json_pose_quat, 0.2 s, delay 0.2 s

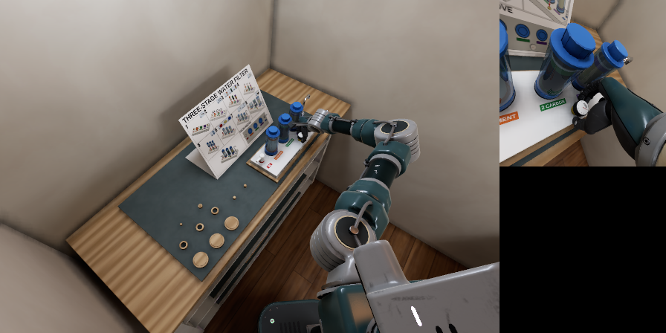R -42 -778 69, 1 1 -100, 3 -100 -1, 37, tips 15 21 124, 24 73 125, 6 73 125, -10 40 66, -21 39 60. Base. Camera 241 -22 954, -4 -56 -82, -100 7 0
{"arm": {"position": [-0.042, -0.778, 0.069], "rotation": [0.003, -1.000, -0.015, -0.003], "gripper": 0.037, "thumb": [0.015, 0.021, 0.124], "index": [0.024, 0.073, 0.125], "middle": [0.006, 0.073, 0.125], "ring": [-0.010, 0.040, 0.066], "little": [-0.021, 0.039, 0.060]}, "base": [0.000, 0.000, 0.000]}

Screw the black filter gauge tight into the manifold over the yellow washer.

{"arm": {"position": [-0.042, -0.779, 0.069], "rotation": [-0.001, -0.999, -0.032, -0.003], "gripper": 0.013, "thumb": [0.016, 0.039, 0.121], "index": [0.023, 0.061, 0.124], "middle": [0.006, 0.063, 0.124], "ring": [-0.010, 0.041, 0.064], "little": [-0.021, 0.040, 0.059]}}
